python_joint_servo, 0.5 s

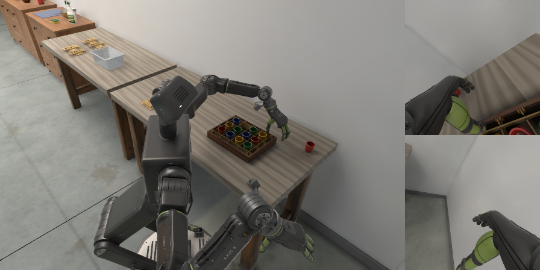R joints -9 87 55 115 92 -99 22, 349 -431 292, 0 0 -100, 100 0 0, 96, tips 15 -12 123, 21 106 124, 4 106 125, -13 107 122, -28 104 102. L joints 97 62 -96 88 107 -56 -21, 541 296 114, -1 -1 -100, -73 69 0, 77, tips 15 -1 124, 24 -93 126, 6 -92 125, -10 -40 66, -22 -39 60. Torso joints 332. Base. Camera 111 -837 1012, 3 79 -62, 100 -5 0
right.servo_j([-0.165, 1.514, 0.960, 2.002, 1.597, -1.722, 0.389])
right.gripper.move(0.096)
right.move_thumb(0.015, -0.012, 0.123)
right.move_index(0.021, 0.106, 0.124)
right.move_middle(0.004, 0.106, 0.125)
right.move_ring(-0.013, 0.107, 0.122)
right.move_little(-0.028, 0.104, 0.102)
left.servo_j([1.691, 1.086, -1.675, 1.539, 1.862, -0.969, -0.372])
left.gripper.move(0.077)
left.move_thumb(0.015, -0.001, 0.124)
left.move_index(0.024, -0.093, 0.126)
left.move_middle(0.006, -0.092, 0.125)
left.move_ring(-0.010, -0.040, 0.066)
left.move_little(-0.022, -0.039, 0.060)
torso.move(0.332)
base.move(0.000, 0.000, 0.000)

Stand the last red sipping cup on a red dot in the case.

right.servo_j([-0.166, 1.512, 0.959, 2.003, 1.597, -1.721, 0.389])
left.servo_j([1.701, 0.915, -1.721, 1.359, 1.632, -0.896, 0.057])
left.move_middle(0.006, -0.093, 0.125)
left.move_little(-0.021, -0.039, 0.060)
